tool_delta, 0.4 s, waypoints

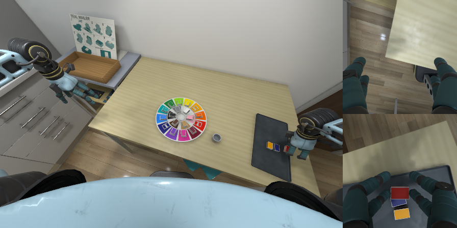R 577 546 135, 34 91 -25, -59 0 -81, 30, tips 19 -23 131, 19 23 131, -19 25 131, -19 -25 131. L -423 415 340, 0 100 0, 100 0 -5, 112, tips 19 66 131, 19 -66 131, -19 -66 131, -19 66 131. Base. Camera 611, 0 85 52, 100 0 0

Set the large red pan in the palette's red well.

R401526426522500452501t500500500i500500500m500497500r500503500 L500499500 B500500500
